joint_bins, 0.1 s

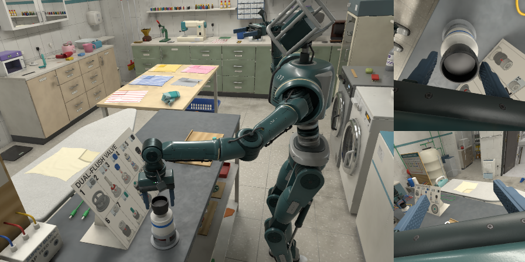R joints 41 67 30 135 -84 74 22, 339 -267 572, 84 55 -7, 55 -84 3, 110. L joints 70 61 -54 44 -110 96 91, 479 622 167, 1 0 -100, 92 39 1, 72. Torso joints 478. Base. Camera 125 1288 817, 26 -85 -46, -96 -27 -6

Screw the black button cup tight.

128 128 128 128 128 128 128 255 128 128 128 128 128 128 130 77 128 128 128 128
